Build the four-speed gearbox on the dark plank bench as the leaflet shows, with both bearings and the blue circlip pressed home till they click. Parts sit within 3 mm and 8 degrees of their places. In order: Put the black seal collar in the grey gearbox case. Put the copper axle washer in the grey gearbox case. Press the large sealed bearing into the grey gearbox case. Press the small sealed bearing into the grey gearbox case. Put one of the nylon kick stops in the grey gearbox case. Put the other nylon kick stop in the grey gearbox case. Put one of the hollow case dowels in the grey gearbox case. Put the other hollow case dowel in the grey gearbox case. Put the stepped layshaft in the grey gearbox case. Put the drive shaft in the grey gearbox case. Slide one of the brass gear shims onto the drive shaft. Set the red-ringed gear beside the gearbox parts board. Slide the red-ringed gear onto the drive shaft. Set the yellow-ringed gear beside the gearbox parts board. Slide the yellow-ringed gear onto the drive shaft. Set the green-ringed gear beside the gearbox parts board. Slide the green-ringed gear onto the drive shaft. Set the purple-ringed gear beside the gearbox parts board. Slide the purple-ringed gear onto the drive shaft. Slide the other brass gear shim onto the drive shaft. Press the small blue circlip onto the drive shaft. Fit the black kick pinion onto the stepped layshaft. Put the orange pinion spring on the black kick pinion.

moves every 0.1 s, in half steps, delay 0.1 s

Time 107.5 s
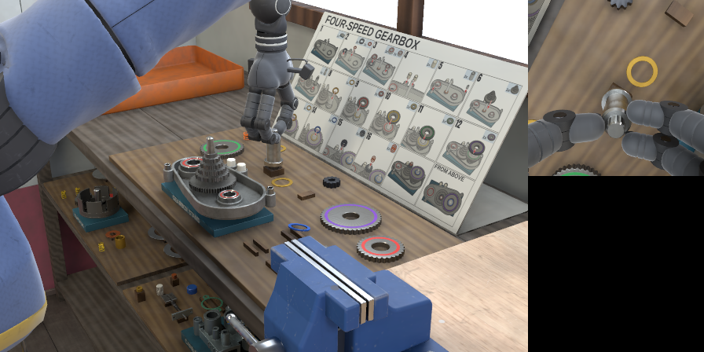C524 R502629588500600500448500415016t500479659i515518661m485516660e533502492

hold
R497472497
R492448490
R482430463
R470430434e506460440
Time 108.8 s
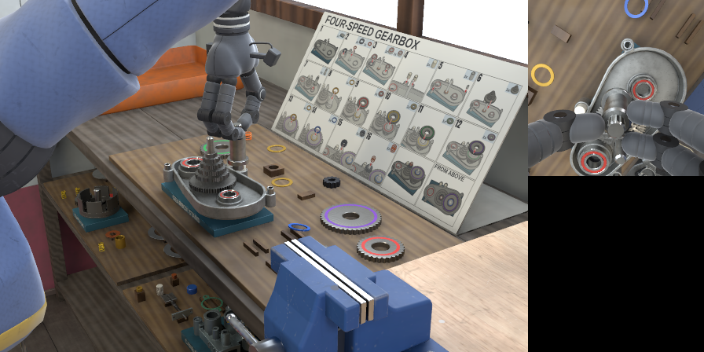C524 R485611546501600501448502415016t500479659i515518661m485516660e539489459

R487528476e513520499
Re507510497
Rt500513492i500488493m500491496
hold
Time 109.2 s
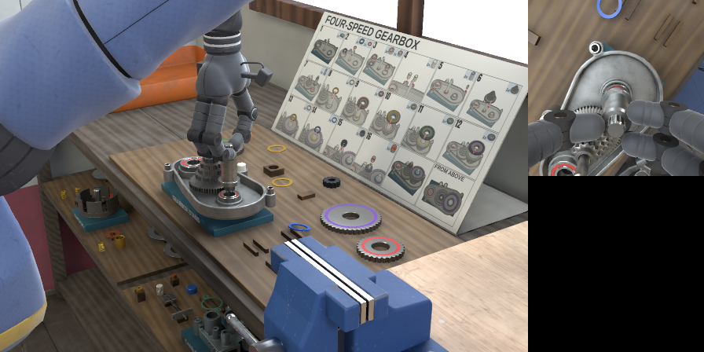C524 R482617539500600500448500415016t500479659i515518661m485516660e541492458

R496496499
R491500502
R485504505
R484502507
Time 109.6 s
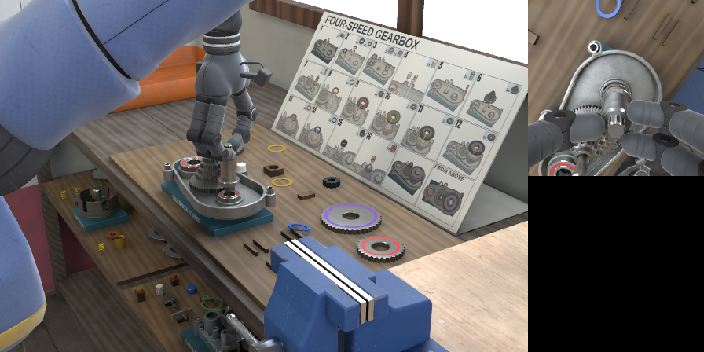C524 R482617539500600500448500415016t500479659i515518661m485516661e541492458

R489500504
R494504501
R496510499
R496516499
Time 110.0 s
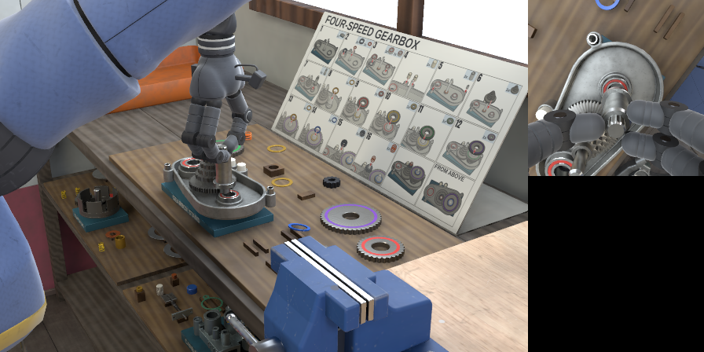C524 R480618540500600500448500415016t500479659i515518661m485516661e541493461

R498520500
R498520500
Rt500512495i500488495m500490495
hold
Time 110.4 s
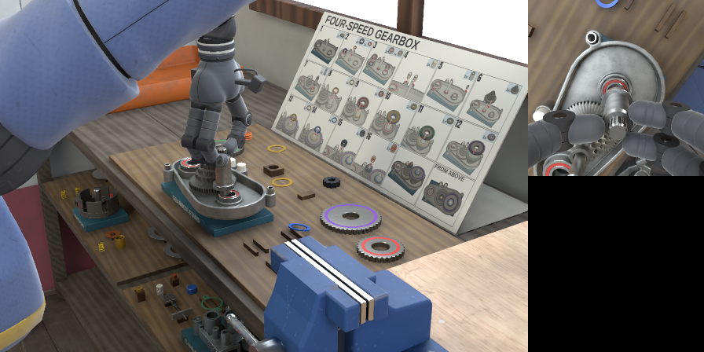C524 R479620540500600500448500415017t500479657i515520660m485517661e541494462

hold
R499492498e498494491
R499472498
R496472499
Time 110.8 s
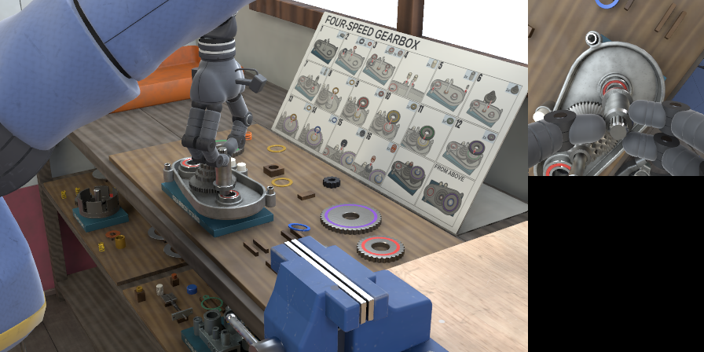C524 R480619540500600500448500415016t500480658i515520661m485517661e541493461

R494482499
R496492499t500512493
hold
R500496500
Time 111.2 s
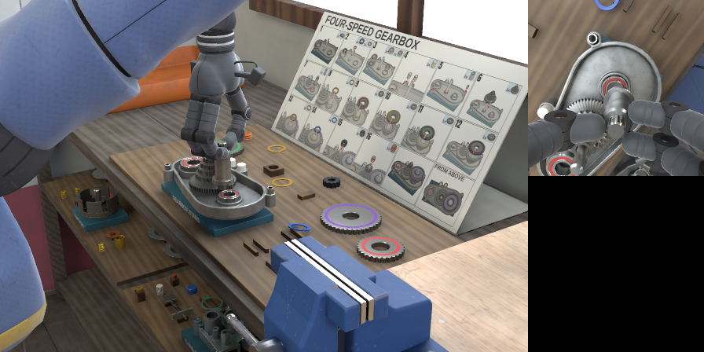C524 R479616540500600500448500415016t500479659i515519661m485516661e540492460

R504502501
R508508502
R508508502
R506504501
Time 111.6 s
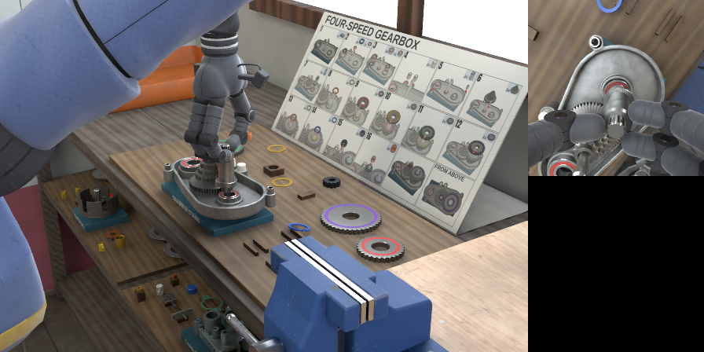C524 R481618540500600500448500415016t500479659i515519661m485516661e541493460

R500506500
R498510500
R496514499
R498516500
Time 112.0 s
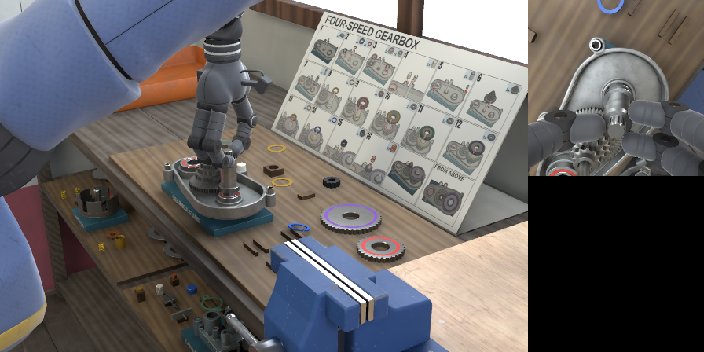C524 R482621540500600500448500415016t500479659i515520661m485516661e542494460

Rt500513492m500491495
R496500499
hold
hold
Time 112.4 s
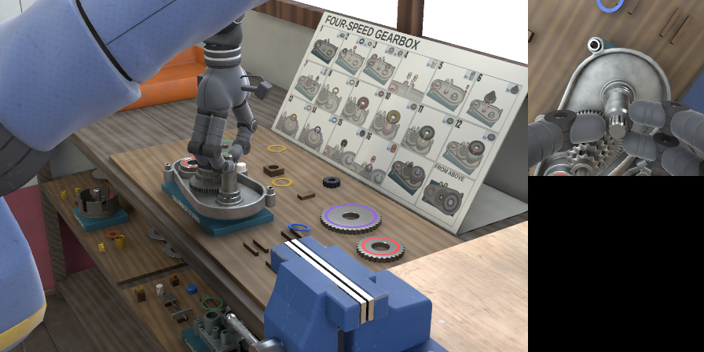C524 R482622540500600500448500415016t500480658i515520661m485517661e542496461

R498502501t500510495i500490496m500493497
Rt500503498i500497499m500498499
Rt500499500i500501500m500501500
Rt500497500i500502500m500502500
Rt500496500i500504500m500504500
Rt500495500i500504500m500505500
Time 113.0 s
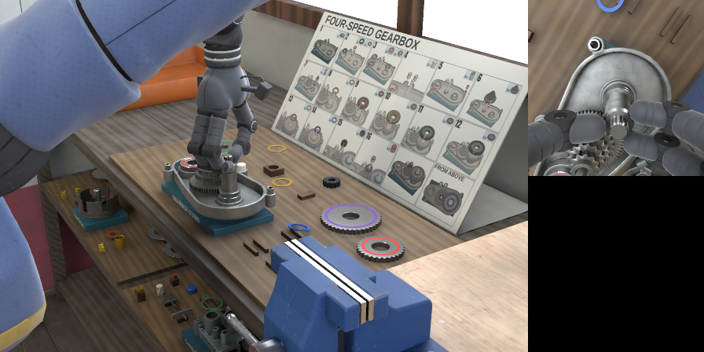C524 R482623540500600500448500415018t500479658i515521662m485518661e542496461

Rt500489501i500511499m500513499
Rt500491501i500511498
Ri500507499
Rt500498500i500501500m500503500
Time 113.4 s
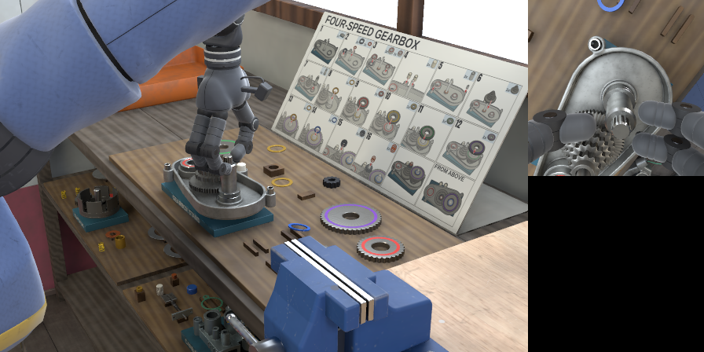C524 R482623541500600500448500415037t500470659i515530661m485528660e542496462

Ri500498500
hold
R498494500
R498472500e495484486
R503448507e489472479
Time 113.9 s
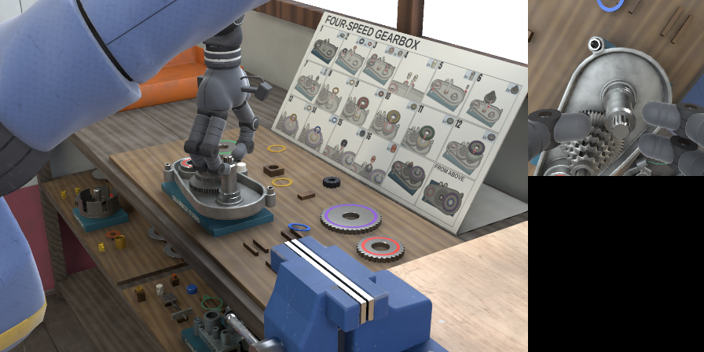C524 R482623540500600500448500415041t500467659i515531660m485531660e542496461

R517438531e487472487
R536448558500498500500e488484506
R549482579e492502533
R557522589500496500500e500524553
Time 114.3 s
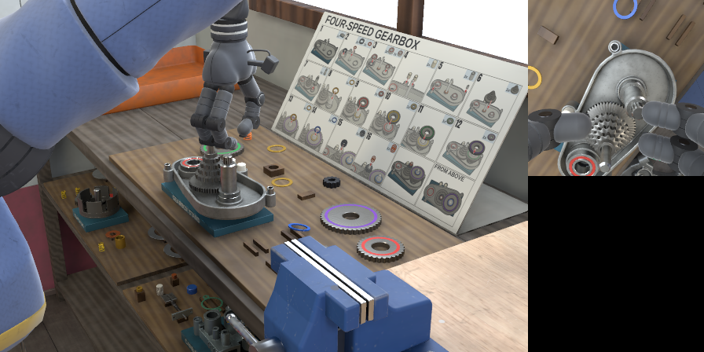C524 R486612547500600500448500414041t500468659i515531660m485531660e539490460

R559550590500494498500e502536564
R557560583e503542566
R548570575502496499500e503548564
R542580567502496499500
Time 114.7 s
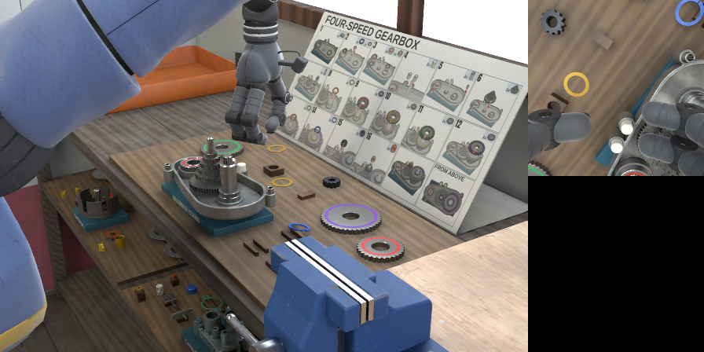C524 R498620565499600499451499413041t500468659i515531660m485531660e539496473

R528582546503496497500
R516572526
R504542509
hold
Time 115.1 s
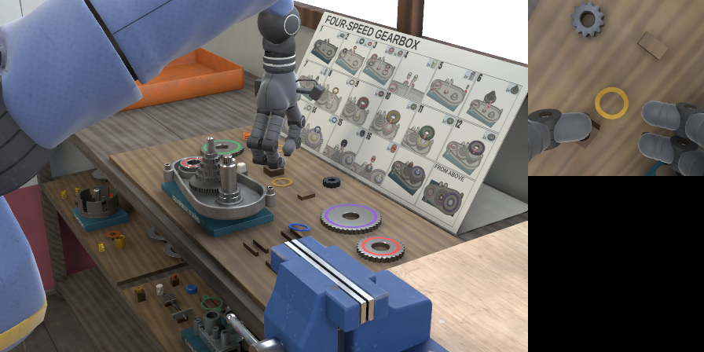C524 R505637576500600499453499412041t500468659i515531660m485531660e540506484

hold
R496498499
hold
hold
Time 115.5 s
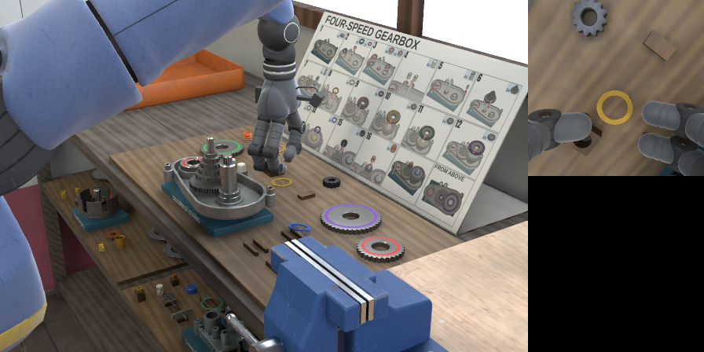C524 R505639576500600500453500412041t500468659i515531660m485531660e540507484

R500498500
hold
R498498500
hold
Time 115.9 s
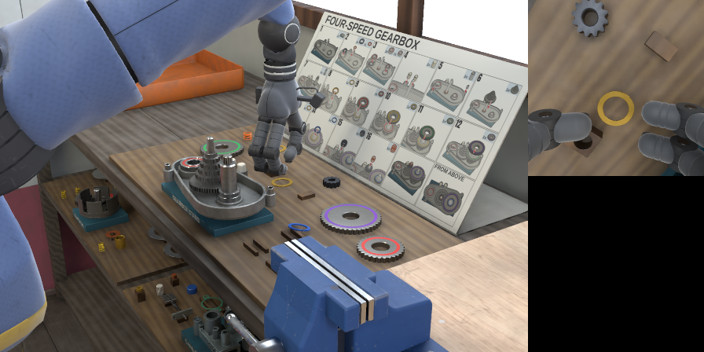C524 R506639576500600500453500412041t500468659i515531660m485531660e540507484

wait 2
R496518501
R496538501e505524515
R496544499e505526515
R498534500
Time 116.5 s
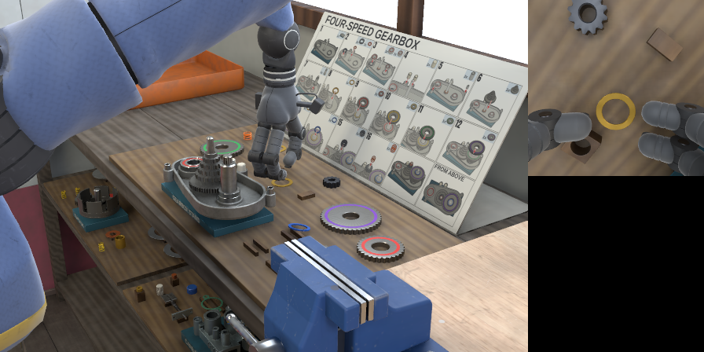C524 R506643576500600500453500412041t500468659i515531660m485531660e541510486

R498518500
R496504499
hold
hold
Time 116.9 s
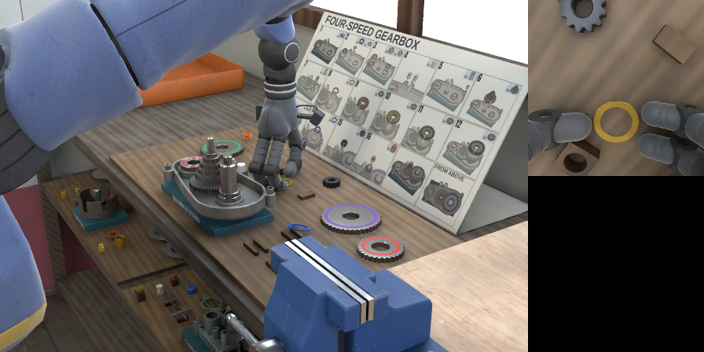C524 R506647576500600500453500412041t500468658i515531659m485531659e541512487

Rt500504500i500497501m500497501
Rt500505500i500496501m500496501
hold
Rt500503500i500496500m500496500
Rt500503500i500496500m500496500
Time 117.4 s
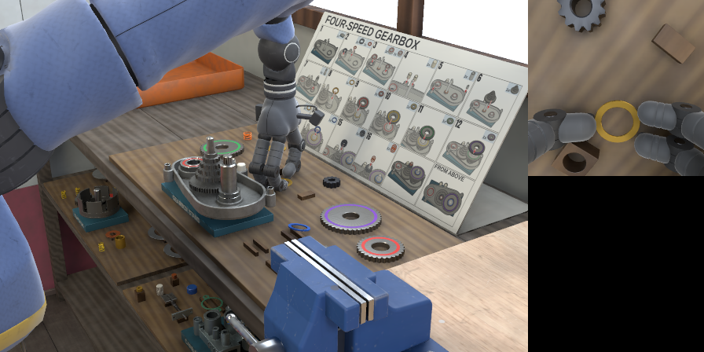C524 R505647576500600500453500412033t500472658i515527660m485527659e541512487

Rt500498500i500500501m500496500
Rt500499500i500499500m500499500
Rt500501498i500498499m500498499
Rt500505498i500496499m500497499
hold
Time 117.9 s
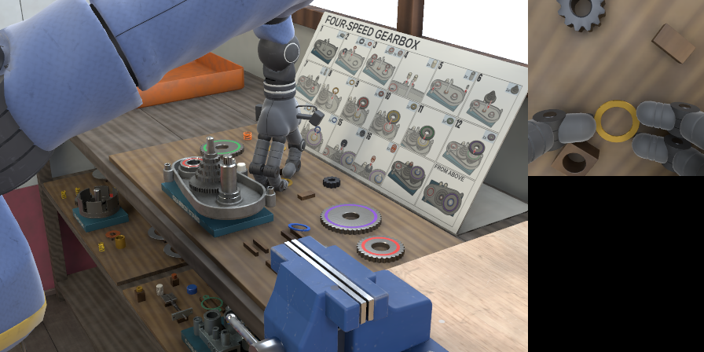C524 R505648576500600500453500412032t500471658i515526659m485525659e541512487

Rt500506498i500495499m500496499
hold
hold
hold
R498500500
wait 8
R498494500
R496486499
R496468499
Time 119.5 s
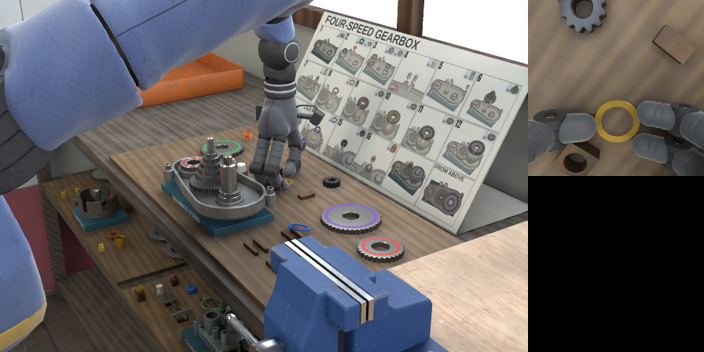C524 R506647576500600500453500412032t500472658i515527660m485526659e541512487

R493448494
R484426480500502500500e495460470
R472412461500504500500e494448455
R460410441500506500500
